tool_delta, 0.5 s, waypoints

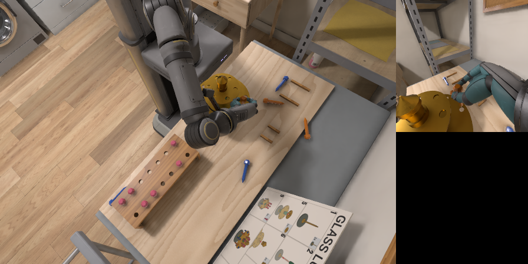R 84 595 339, 5 64 77, 100 0 -6, 8, tips 13 24 104, 13 53 105, 5 38 53. Base. Camera 804, -8 92 38, 100 8 0

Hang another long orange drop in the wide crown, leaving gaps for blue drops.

R481501516500500500492t501508498i501491498m500500501 B501501500
